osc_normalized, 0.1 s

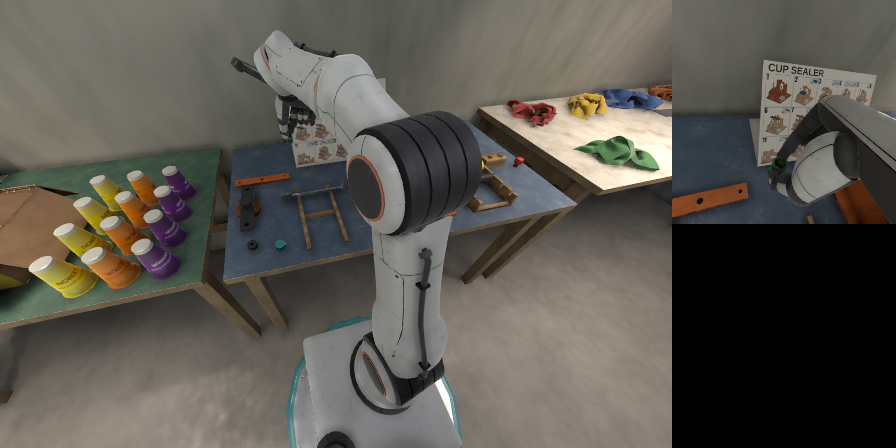R 748 103 212, 21 23 -95, 82 -58 4, 8, tips 21 46 177, 22 86 178, 10 64 89, -14 60 80, -31 59 72. Base. Head -15 50. Camera 16 137 587, 62 -17 -77, -26 -97 0

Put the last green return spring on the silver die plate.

[-0.095, -0.082, 0.075, 0.000, 0.000, 0.087, 1.00, 0.000, 0.000, 0.000, 0.000, 0.000, 0.000, 0.000, 0.000, 0.000, 0.000, 0.000, 0.000, 0.000, 0.000, 0.000, 0.000, 0.000, 0.000, 0.000, 0.000]
